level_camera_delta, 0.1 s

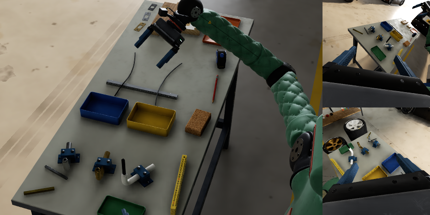R -41 1118 1472, -67 58 -46, -64 -14 76, 110. L -150 1163 815, -23 46 86, 93 -17 34, 110. Camera 1425, 0 68 73, 100 0 0

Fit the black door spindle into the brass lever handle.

R494510466504500493500 L500500500500500500500
